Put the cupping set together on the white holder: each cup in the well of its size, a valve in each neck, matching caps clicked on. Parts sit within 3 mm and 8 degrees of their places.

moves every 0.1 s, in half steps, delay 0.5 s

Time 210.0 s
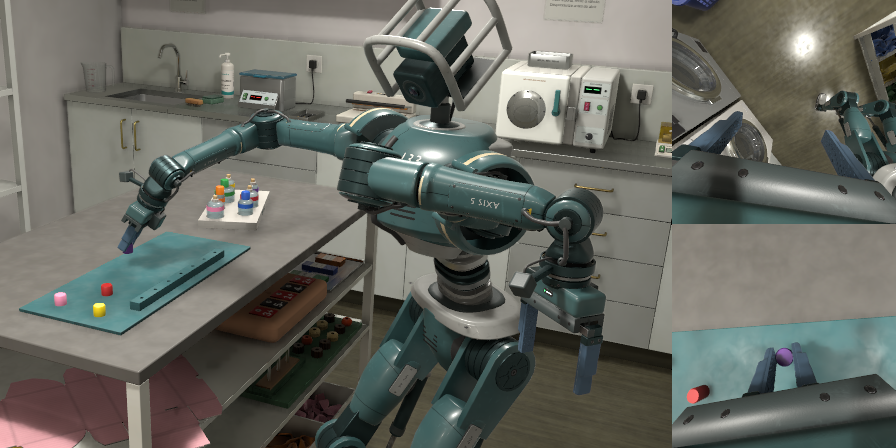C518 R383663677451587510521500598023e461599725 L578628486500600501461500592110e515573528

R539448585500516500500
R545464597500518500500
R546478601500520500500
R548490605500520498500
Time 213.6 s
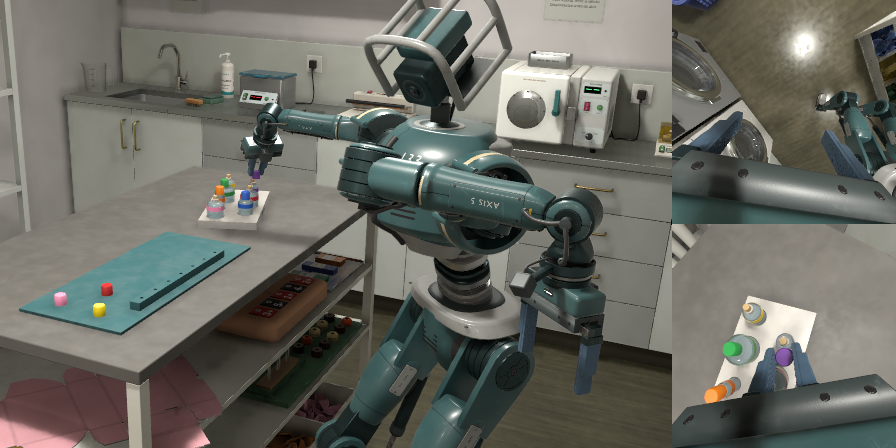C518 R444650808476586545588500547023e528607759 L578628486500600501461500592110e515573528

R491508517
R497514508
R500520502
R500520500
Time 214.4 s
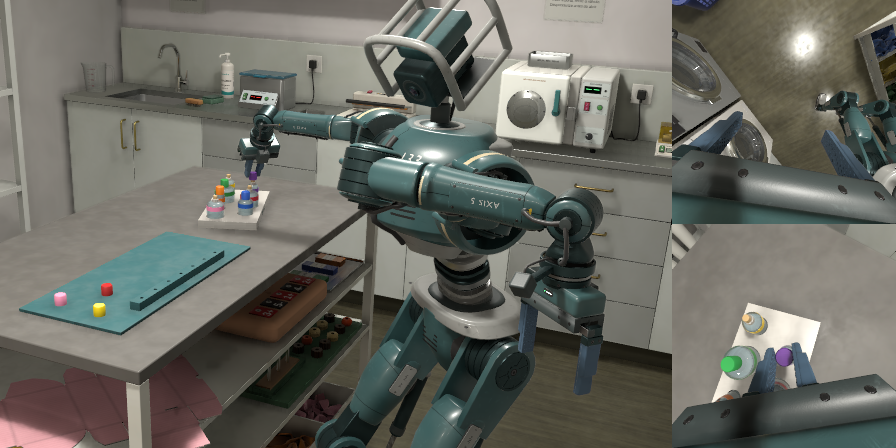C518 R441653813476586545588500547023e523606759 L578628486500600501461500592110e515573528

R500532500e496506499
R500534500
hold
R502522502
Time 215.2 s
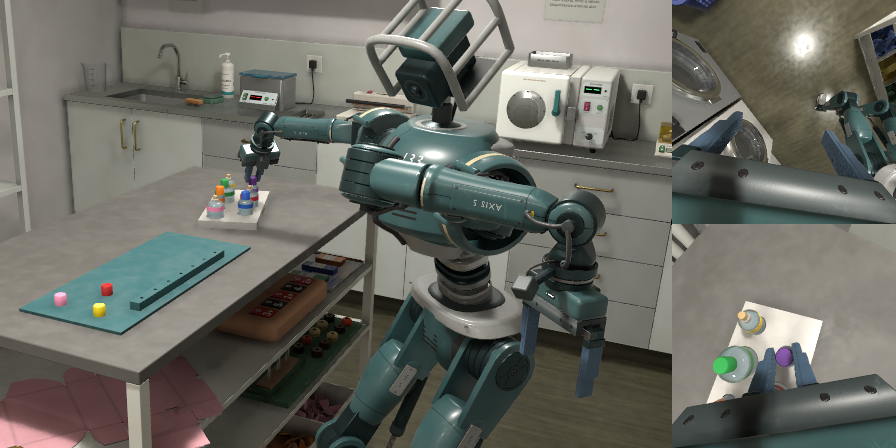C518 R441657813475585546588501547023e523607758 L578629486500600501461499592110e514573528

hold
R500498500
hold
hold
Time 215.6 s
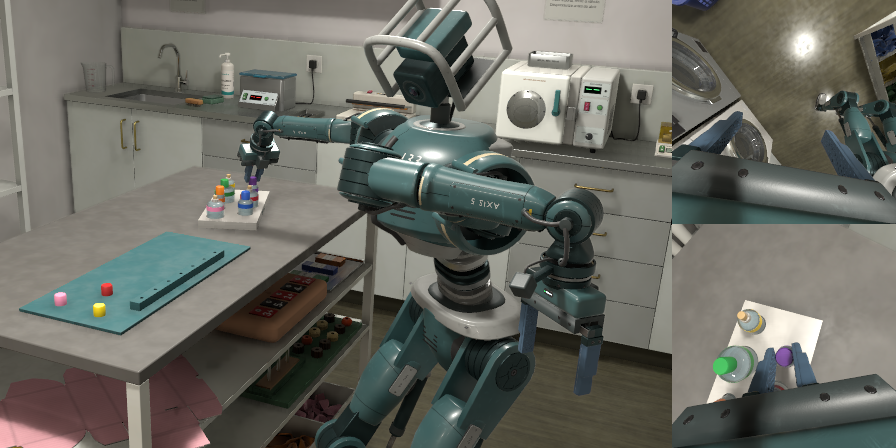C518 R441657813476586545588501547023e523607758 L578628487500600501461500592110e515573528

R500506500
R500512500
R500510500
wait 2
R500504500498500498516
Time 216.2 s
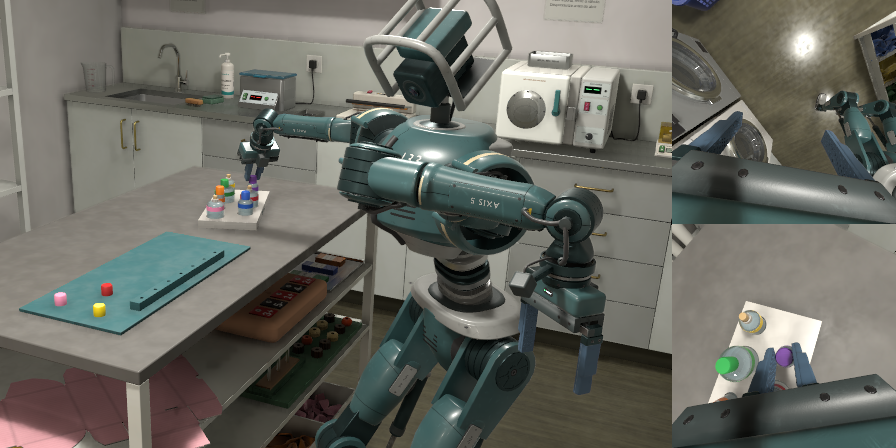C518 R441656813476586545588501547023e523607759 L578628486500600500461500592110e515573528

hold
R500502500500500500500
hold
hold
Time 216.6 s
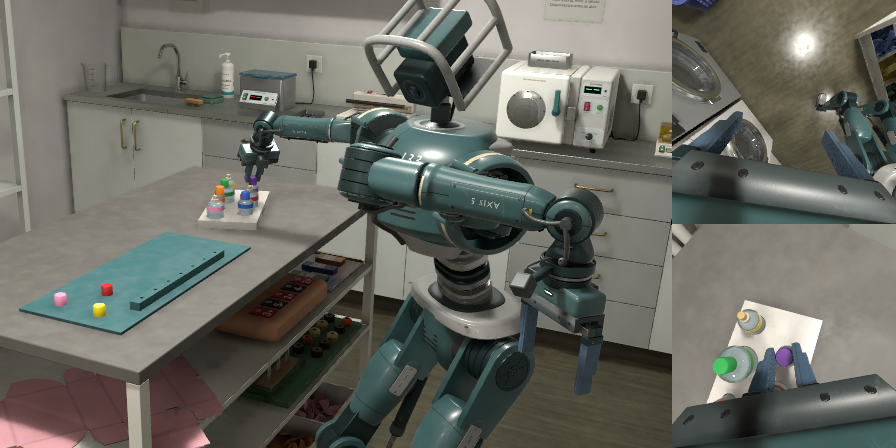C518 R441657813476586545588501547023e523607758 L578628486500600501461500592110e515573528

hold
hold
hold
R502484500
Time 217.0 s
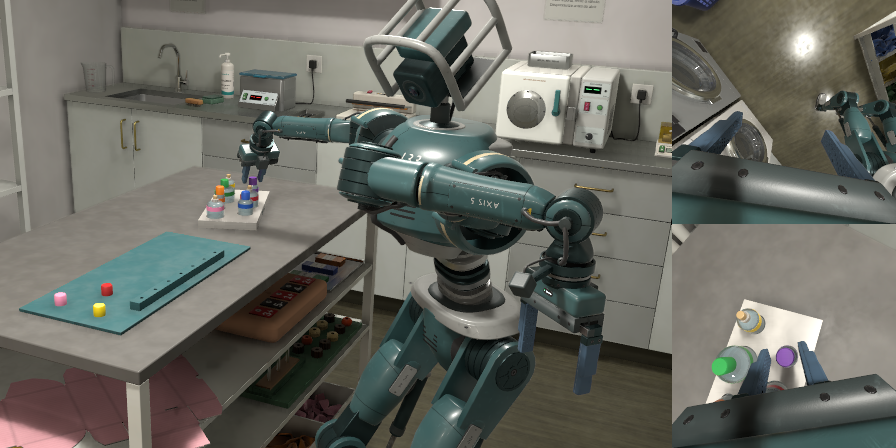C518 R441657813476586544588500547039e522607758 L578628486500600501461500592110e515573528

R499468494
R488466464500494500500
R475474431500486500500e506502501
R467484407500482500500e508508499
R462492397500480500500
R461496392500480500500
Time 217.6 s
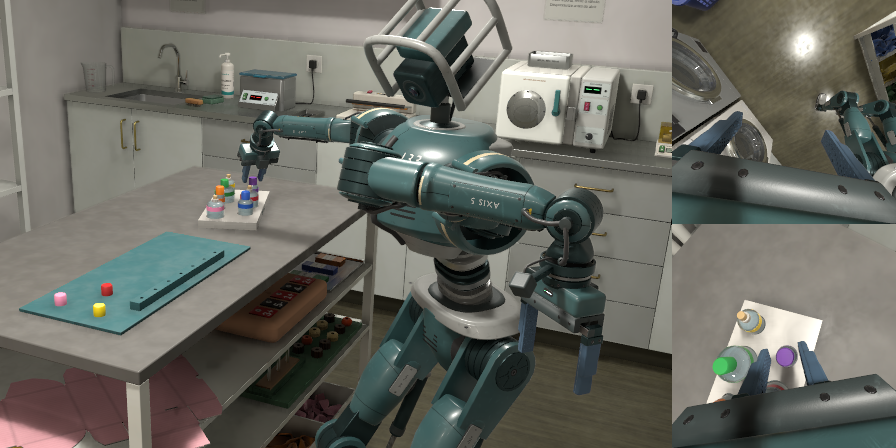C518 R441656813476586544588500547039e523607759 L578628486500600500461500592110e515573528

R461498390498480500500
R459500390498478500500
R461502390500478500500e470496499
R461500390500480500500e466500498 Le502496500
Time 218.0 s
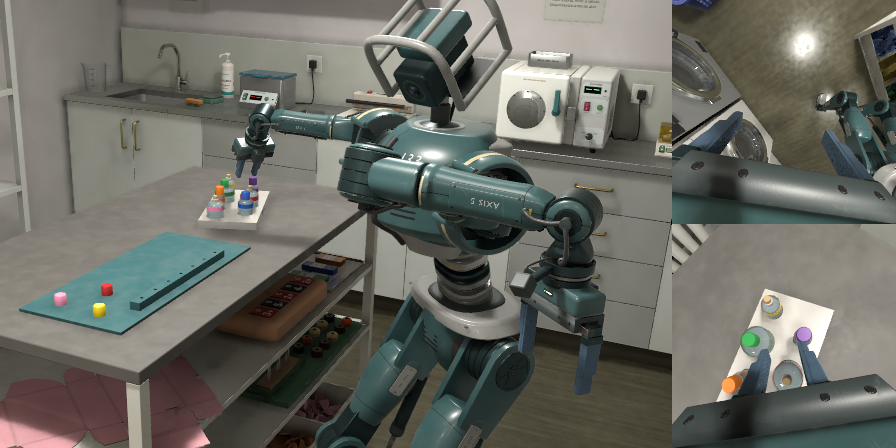C518 R436650800472586542584500554039e524607759 L578628486500600501461500592110e515573528

R461500390498480500500e456498495
R459498390498478500500
R462500388500478500500
R464500389500480500500
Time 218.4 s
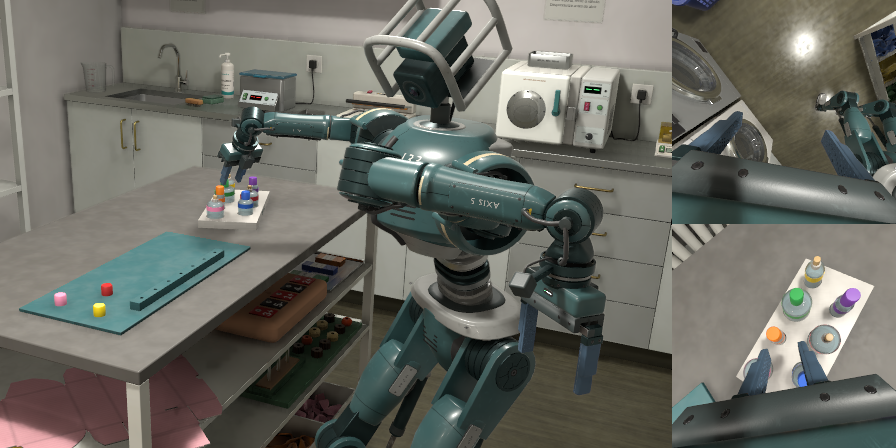C518 R428649777466586538575500566039e522605759 L578628486500600500461500592110e515573528

R461500390500480500500
R461500390500480500500
R462500388498478500500
R462498388498478500500
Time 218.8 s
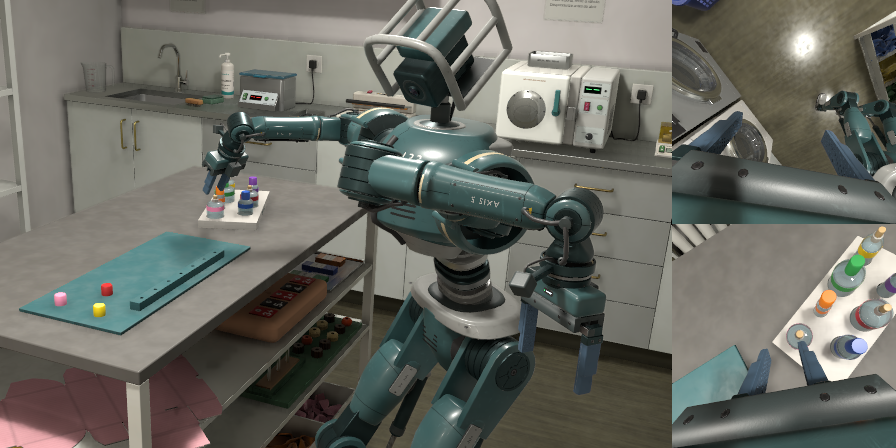C518 R420649753461586532564500577039e513604758 L578628486500600500461500592110e515572528

R462500388500480500500
R463500391500480502500
R463498391500480502500
R464498389500478500500e430482446
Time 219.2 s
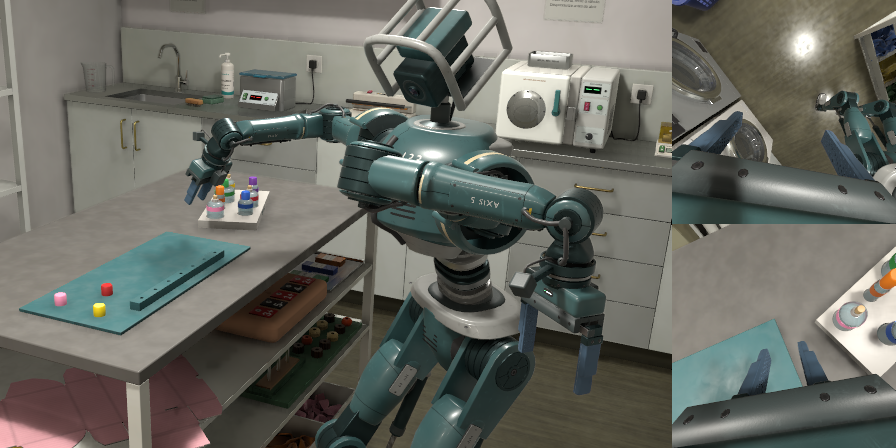C518 R412650729457586526552500586039e500600755 L578628486500600500461500592110e515573528

R462500386500478500500
R462498388498480500500
R465500389498480500500
R465500389500478500500
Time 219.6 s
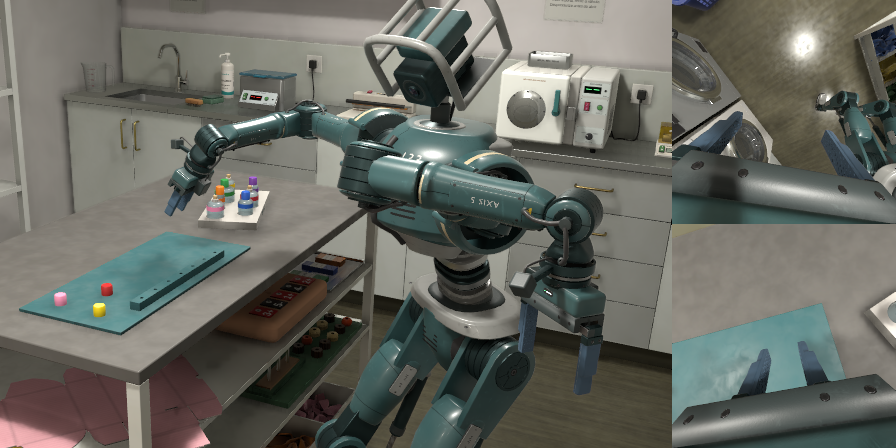C518 R405650705453586519538500593039e484597747 L578628486500600501461500592110e515573528

R463502391500478500500
R465506391500480502500e454492424
R466512395500480502500
R471518406500482500500
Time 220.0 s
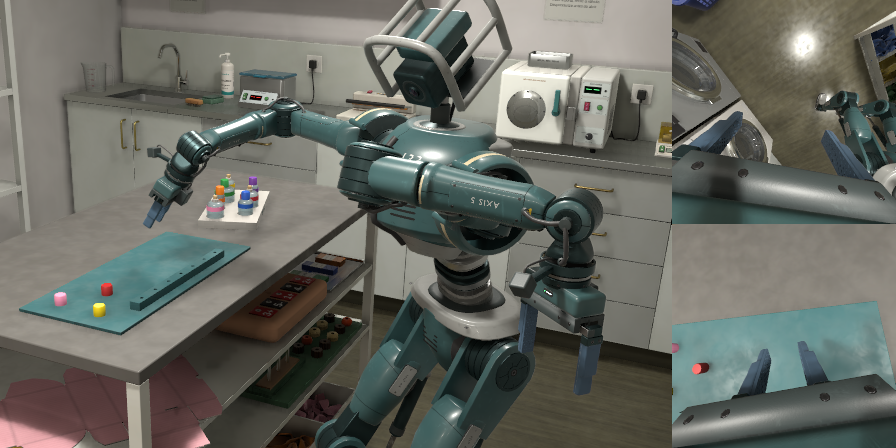C518 R397650682451587511523500597039e469594734 L578628486500600501461500592110e515573528

R474526421500486500500
R480534438498488502500
R483540453498490502500
R491542470500494500500
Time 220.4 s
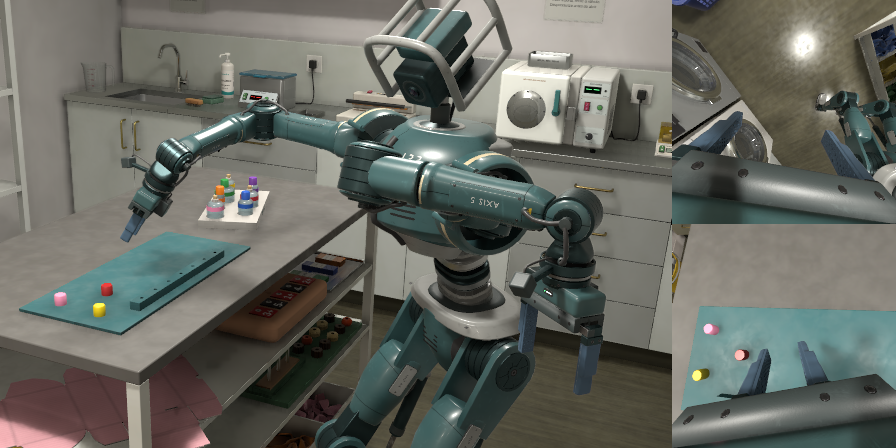C518 R389650658450587504508500600039e457593718 L578628486500600500461500592110e515573528

R494540485
R497530495
R500518500
R500508500
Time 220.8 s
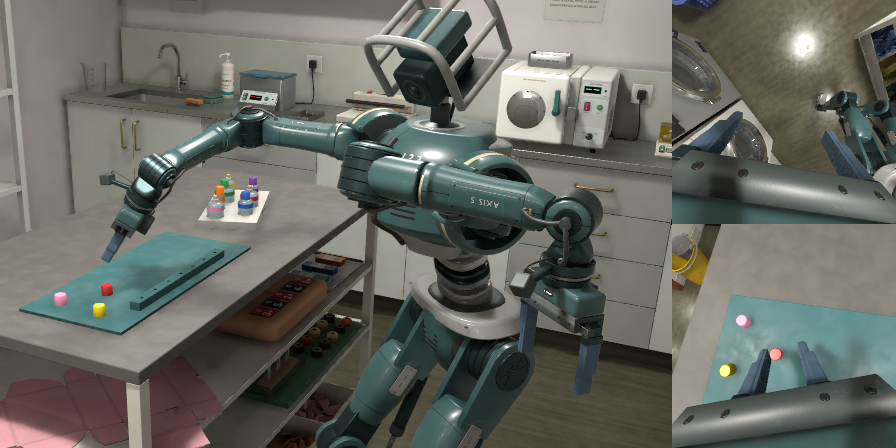C518 R384656640450587498496500600039e451595704 L578628486500600501461500592110e515573528

R500504500
hold
hold
hold
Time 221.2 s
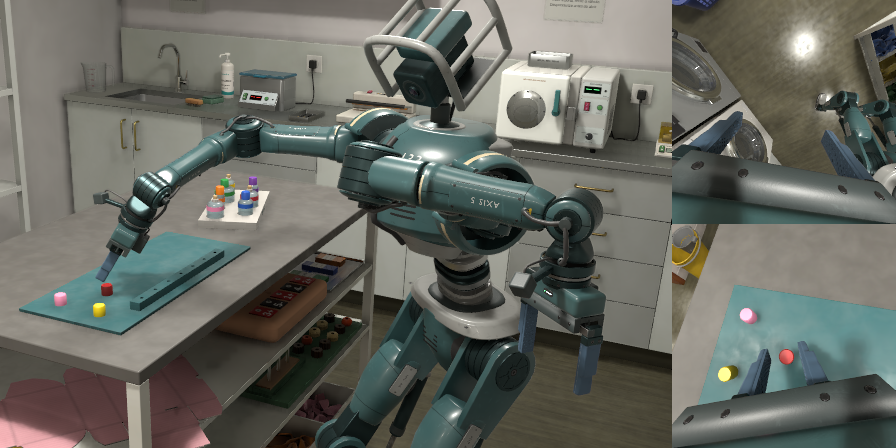C518 R382664636450587497494500600039e450599699 L578628486500600501461500592110e515573528

R500512500
R500524498
R502528498
R500524500
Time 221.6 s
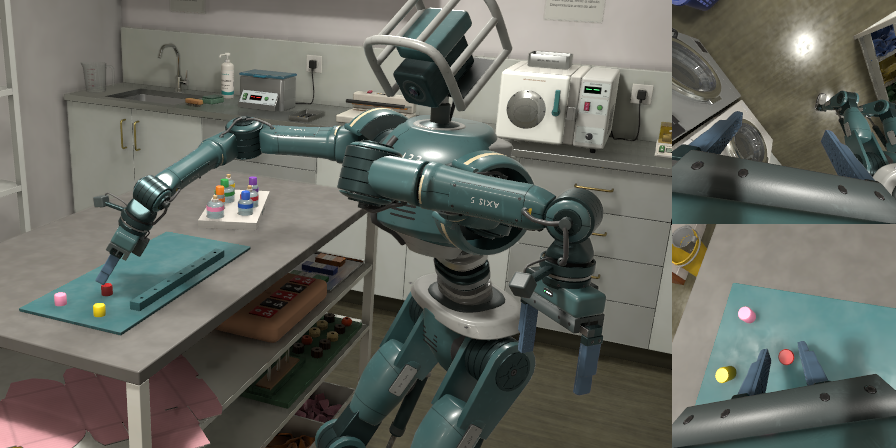C518 R382665636450587497494501600039e450599699 L578628486500600501461500592110e515573528

R500518502
R500510500
hold
hold
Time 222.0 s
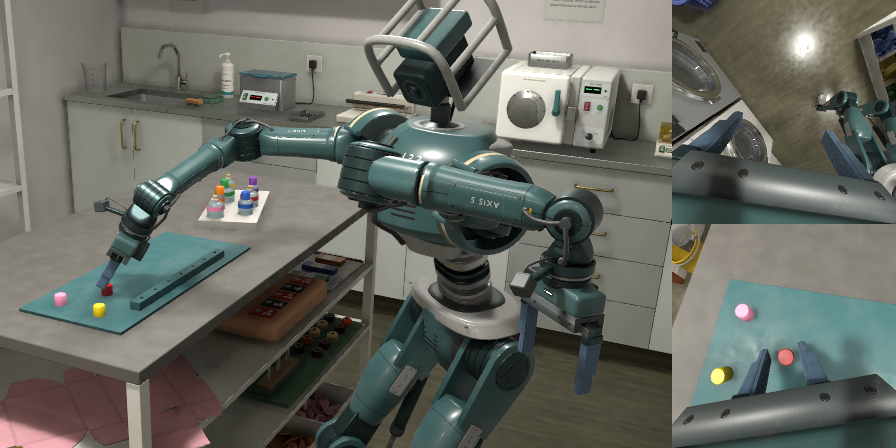C518 R382668636450587496494501600039e449601698 L578628486500600501461500592110e515573528

R500500500500498500461
hold
R500500502500500500500
hold
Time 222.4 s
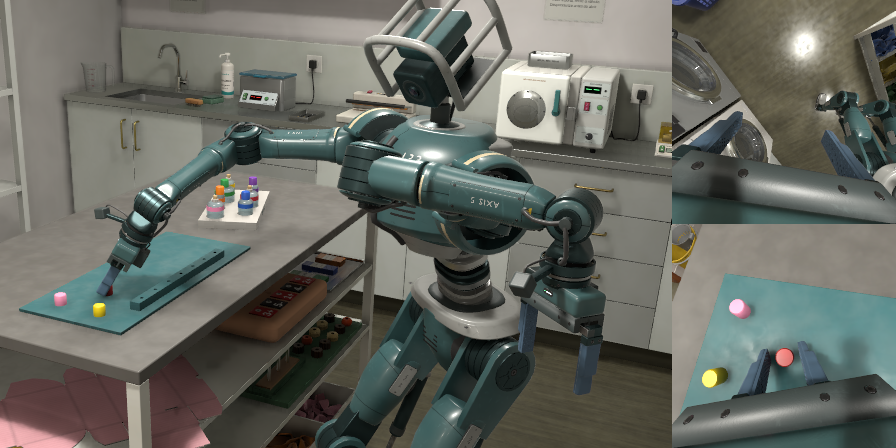C518 R382672636450587496494501600039e449602698 L578628486500600501461500592110e515573528

R500500500
hold
R500498500
R500488500
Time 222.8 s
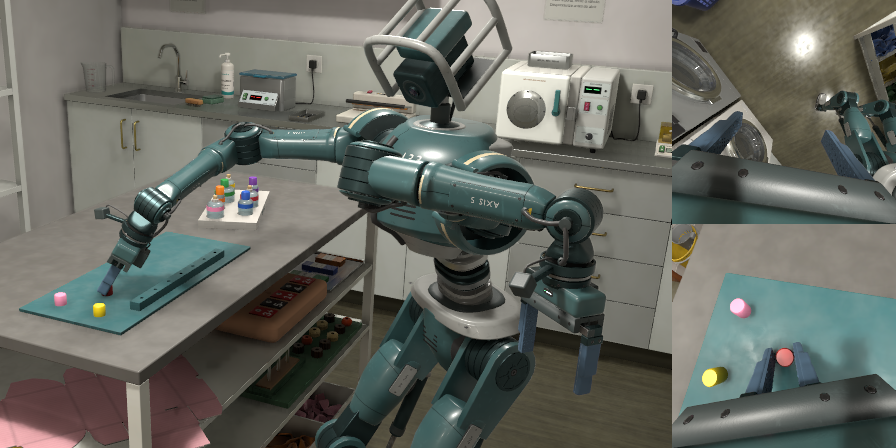C518 R382672636450587496493501600023e449602698 L578628486500600501461500592110e515573528

R500476500
R500462500e499476504
R500456500
R500470500
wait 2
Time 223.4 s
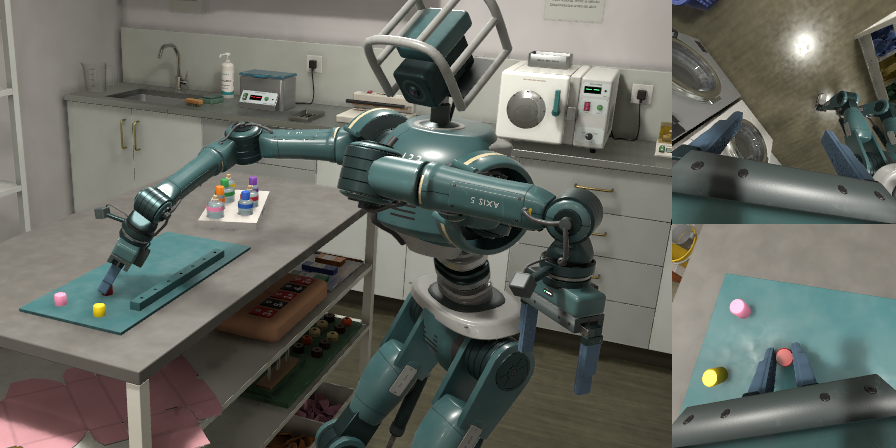C518 R382671636450587496493501600022e449602698 L578628486500600501461500592110e515573528

R500500498
R500496500
R502484502
R503466507500502500500
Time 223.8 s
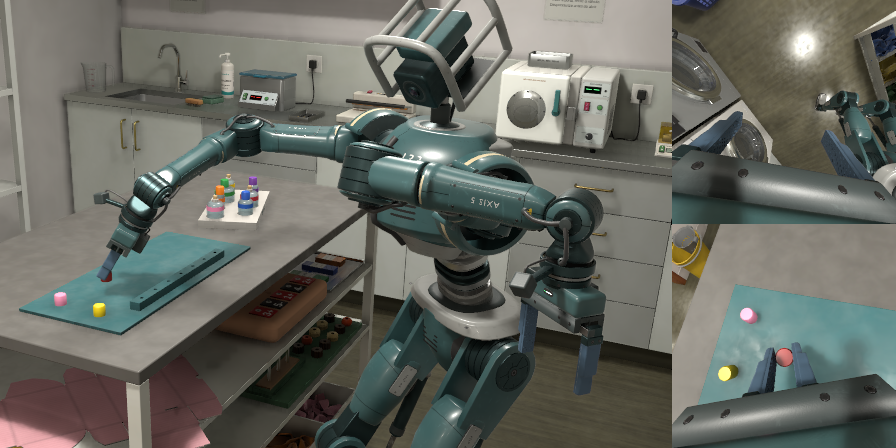C518 R382663636450587496493501600022e450598699 L578628486500600501461500592110e515573528

R509446520500506500500
R514432537500510500500
R524436563500514500500
R531448584500520500500
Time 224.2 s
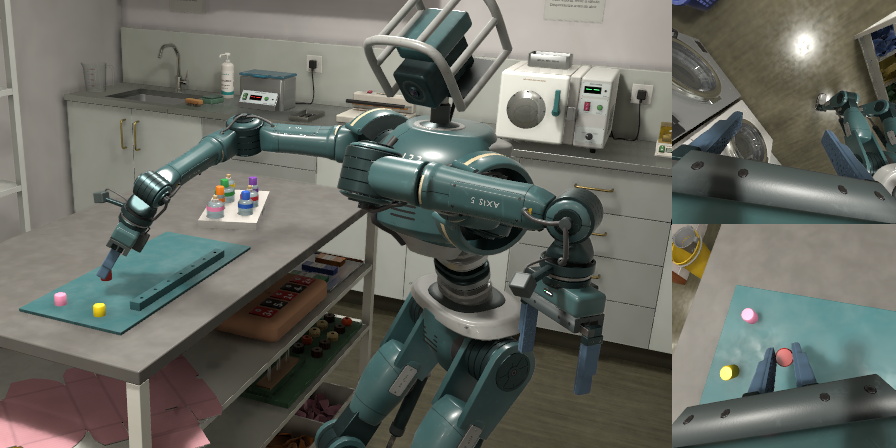C518 R382663636450587496493500600022e450598699 L578628486500600501461500592110e515573528

R537464597500522500500
R538478603500524498500
R539490606500524498500e545494574
R541496606500526500500
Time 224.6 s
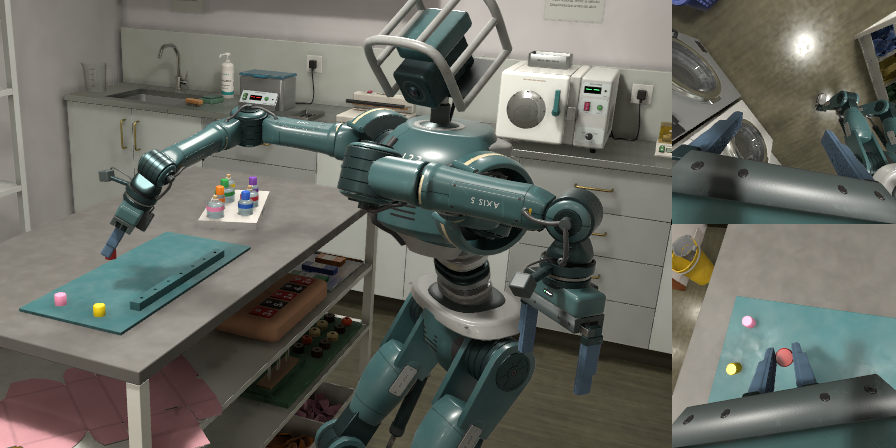C518 R385650642450586499498501600022e451593704 L578628486500600501461500592110e515573528

R541500606500526500500
R541500606500526498500
R541500606500524498500
R541502606500524500500
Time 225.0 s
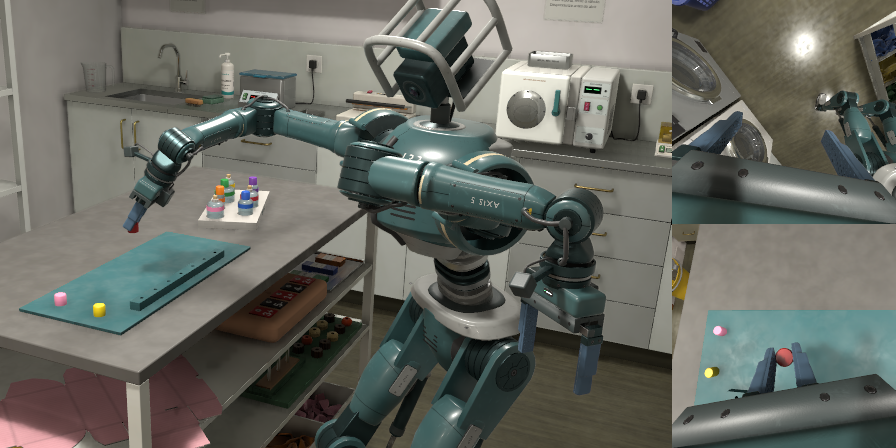C518 R392643663450587507515501599022e458591720 L578628486500600501461500592110e515573528

R541502606502524500500
R541500606502526498500
R541500606500526498500
R542500604500524500500
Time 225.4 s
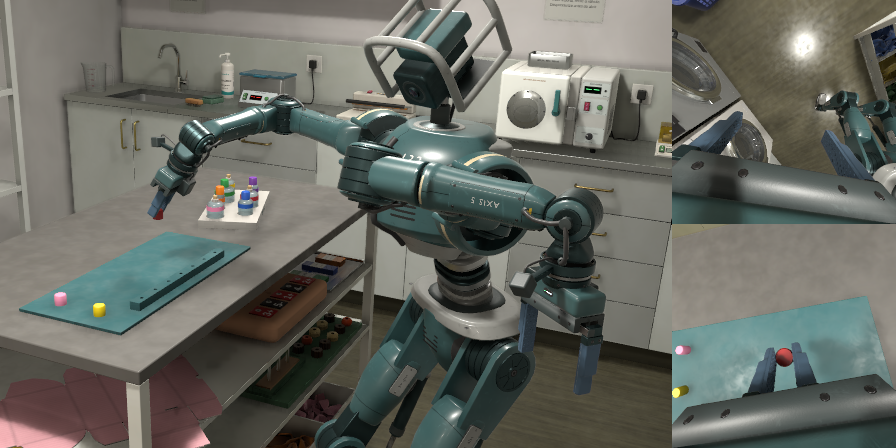C518 R401643685453587516533501594022e470592735 L578628486500600501461500592110e515573528

R544502604500524500500
R544502604500524500500
R543500606500526500500
R544500604502526498500
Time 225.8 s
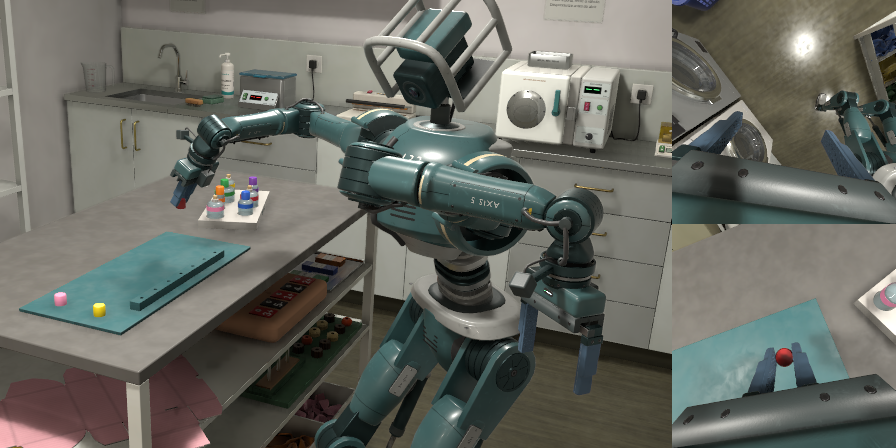C518 R410643708456587525550500587022e484597747 L578628486500600501461500592110e515573528

R544502604502524498500e561524512
R542502604500524500500
R544502604500526500500
R544502602500524500500
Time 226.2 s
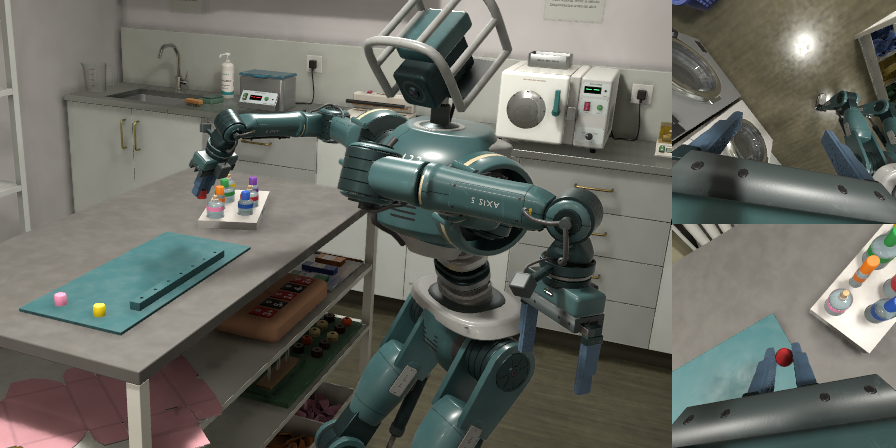C518 R419643730461587531564501577022e500601755 L578628486500600501461500592110e515573528

R544502602500524500500e544516501
R542504600500524500500
R538508589502522500500
R534510578502518498500
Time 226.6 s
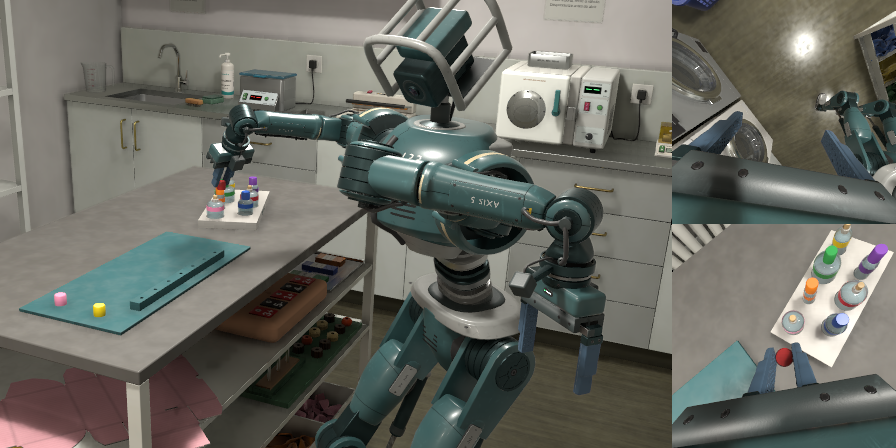C518 R428643753468587538577501563022e514606758 L578628486500600501461500592110e515572528

R526512563500516500500
R521516548500512500500
R513520533502508500500e508508499
R509520520
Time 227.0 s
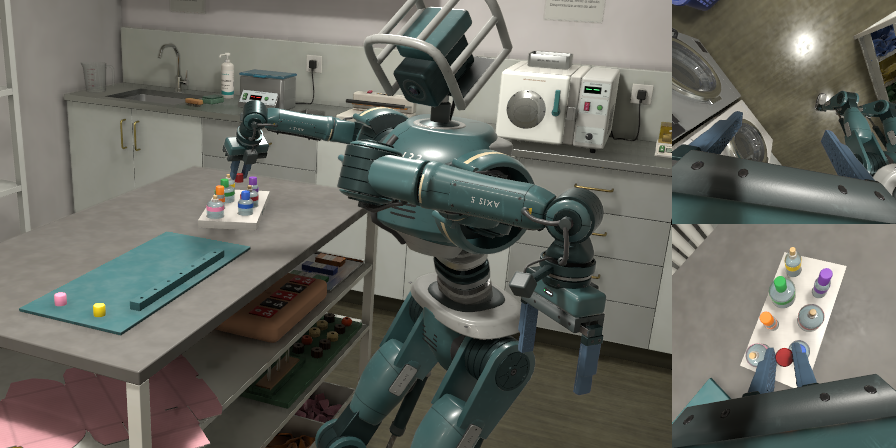C518 R437644775475587543587501549022e524608758 L578628486500600500461500592110e515572528

R505516509500502500500
R500512502
R498508498
R498504498
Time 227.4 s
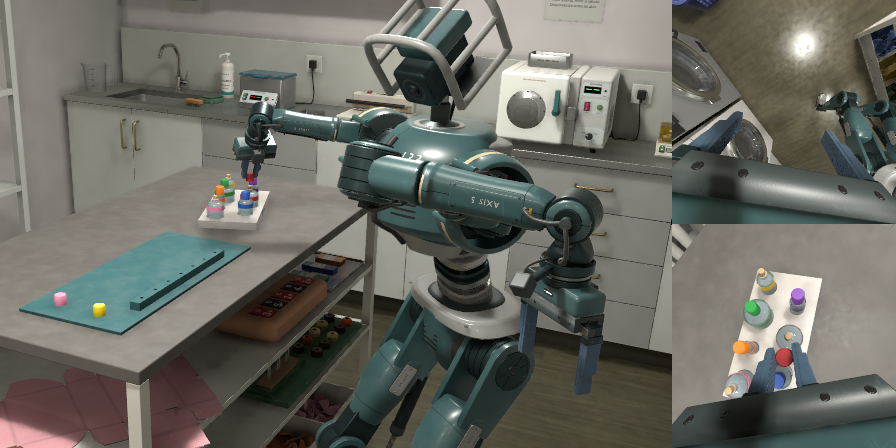C518 R442647787480587546592500539022e527608758 L578628486500600501461500592110e515572528

R500502500
hold
hold
R495502515
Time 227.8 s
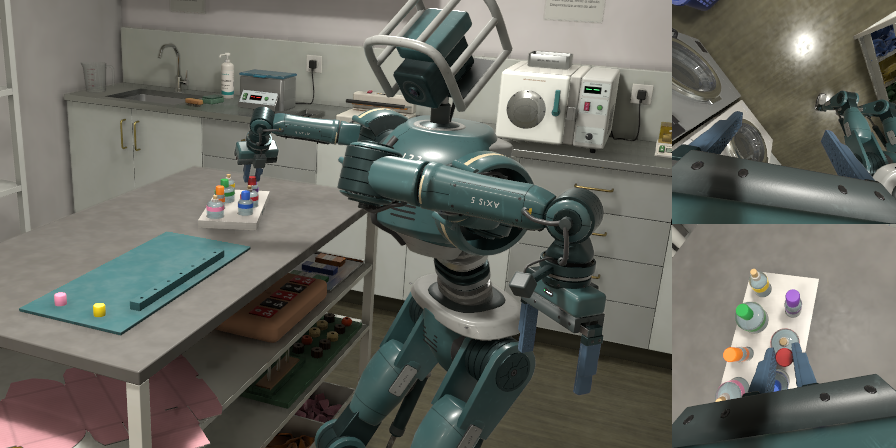C518 R443650789481586546593500538022e528610758 L578628486500600501461500592110e515573528

R489504531
R489506529
R493508517
R497514508
R499520504
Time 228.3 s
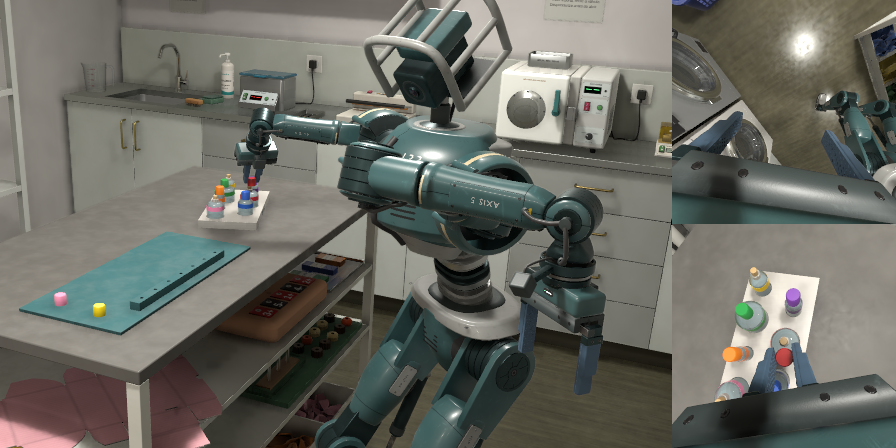C518 R443651789481586546592500538022e528610758 L578628486500600501461500592110e515573528

R500520502
R500518500e502508498
R500520500e500510498
R500522500
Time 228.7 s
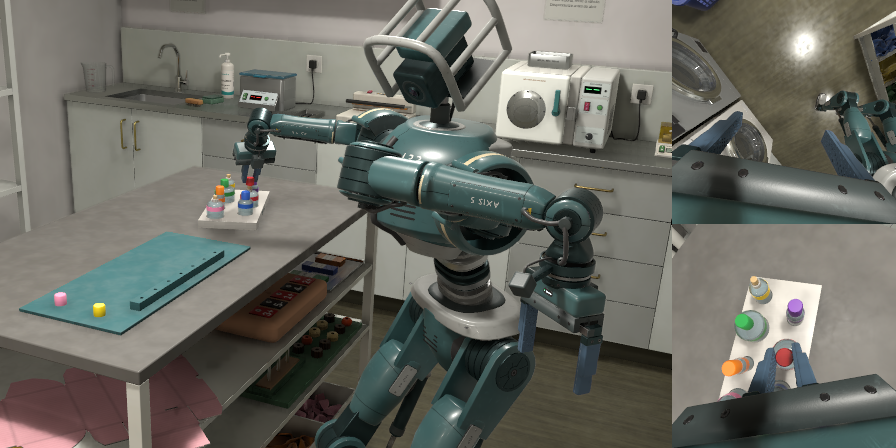C518 R441652794481587546592500538022e526609758 L578628486500600501461500592110e515573528

R502526500
R502532500
R502534500
hold
